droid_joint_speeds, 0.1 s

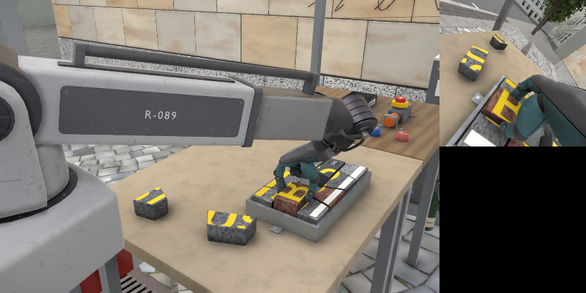R joints 33 77 135 33 -94 -119, 554 -212 70, 1 0 -100, 12 99 0, 49, tips 14 14 122, 24 79 123, 6 79 123, -8 29 64, -17 31 56. Torso joints 705. Base. Camera -190 -474 533, 78 48 -41, 52 -86 -2

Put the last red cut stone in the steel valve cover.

[0.00, -0.03, 0.009, 0.00, 0.02, -0.01, 0.62, 0.000, 0.000, 0.000, 0.000, 0.000, 0.000, 0.000, 0.000, 0.000, 0.000, 0.000, 0.000, 0.000, 0.000, 0.000, 0.000, 0.000, 0.000, 0.00]
